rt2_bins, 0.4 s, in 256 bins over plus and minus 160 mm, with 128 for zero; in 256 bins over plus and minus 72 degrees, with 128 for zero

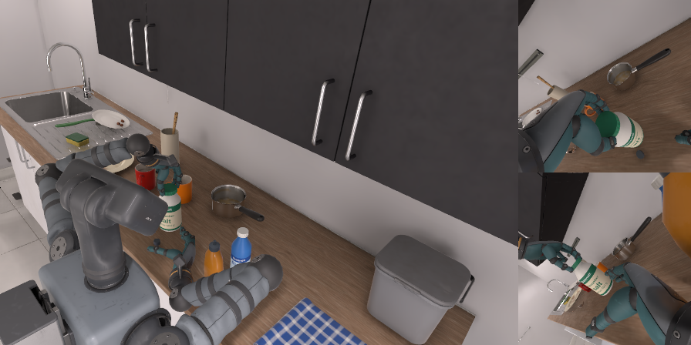R 323 205 122, -4 100 -3, 100 4 0, 96, tips 15 -13 123, 21 106 124, 4 106 125, -12 107 121, -28 104 102. L 416 326 210, 0 0 -100, -95 -30 0, 48, tips 14 -15 124, 24 -76 125, 6 -79 125, -10 -43 56, -22 -41 51. Camera -140 -519 872, 66 56 -51, 68 -73 9

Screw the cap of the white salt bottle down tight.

0 128 128 128 128 128 128 0 128 128 128 128 128 128 128 128 128 128 128 128 128 128 128 91 119 122 128 128 178 168 128 128 128 128 128 128 128 128 128 128 128 128 128 128 128
